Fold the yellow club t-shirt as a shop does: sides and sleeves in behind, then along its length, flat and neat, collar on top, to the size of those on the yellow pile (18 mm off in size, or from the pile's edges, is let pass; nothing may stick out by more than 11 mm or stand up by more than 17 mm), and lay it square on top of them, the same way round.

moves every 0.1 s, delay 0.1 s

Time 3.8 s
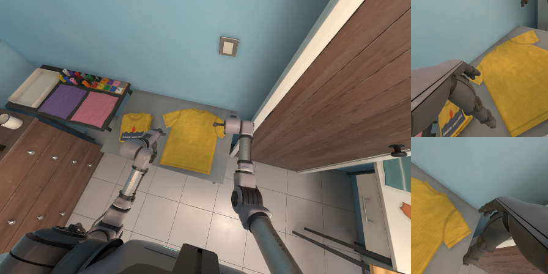C569 R537696343500600500525500597096t515488623i526605624m505606625r484606622l460602603e540640238 L437689311500600500475500403096t515512623i526395624m505394625r484394622l460398603e413650209

hold
R503503496500501500500t500503501i500499500m500499500r500499500l500499500 L501501498500501500500t500497501i500502501m500501500r500501500l500501500
R508508491500502499500t500508502i500496501m500498500r500497500l500498501 L503504496500502500500t500492502i500504501m500502500r500503500l500502501
R512513486499503499500t500501500i500498501m500499500 L505506493499503500500t500499500i500501500m500501500
R514515483499503499500t500501500i500498500r500500499l500501500 L505507492499503499500t500490502i500506501m500505500r500503500l500502501
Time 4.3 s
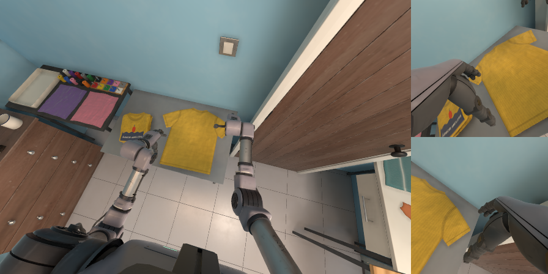C569 R540699340501600500528500596095t515493625i526603625m505605625r484604622l461601604e541642235 L438690309500600500472500404095t515507625i526398625m505395625r484396622l461399604e414650207

R516516481499503498500t500499500i500499500m500497500r500498500l500499501 L505507492499503499500t500501500i500501500m500503500
R516517478499503498500t500502500m500499500r500499500l500501500 L505508490499504500500i500501500m500501500r500501500l500498499
R516516477499504498500t500503500i500497500m500497500r500496500l500498501 L507508490499504500500t500502499i500501500m500502500r500503500l500499500
R516517475499504498500t500502500i500498500m500499500r500496500l501496502 L508508489498504499500t500498500m500501500r500505500l501503501
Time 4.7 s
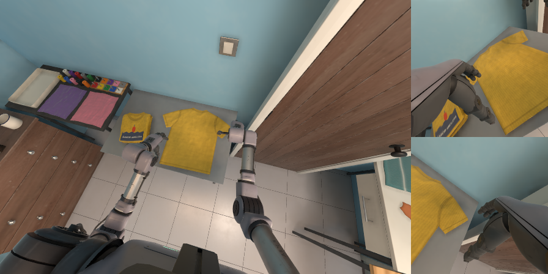C569 R547706331503600498533501595093t515494624i525601625m505603625r484602622l461600604e542646227 L440694305500600498467498406093t515507625i525400625m505398625r484398622l460399604e415650204

R513517473499504498500t500512502i499492501m500495500r500495500l501495502 L508509488498504499500t500486502i500507501m500504500l501505503
R511516472500504498500t500502500i500498500m500498500r500498500l500499501 L507509488499505500500t500499500i500503500r500502500l500499500
R509516470500504499500t500503500i500496500m500496500r500496500l500499501 L508509487499505500500t500498499i500503499m500505500r500503500l500499499
R508515469499504499500t500500499i500498500m500495500r500496500l500499500 L509509487499505499500t500500499i500501500m500501500r500505500l500502501
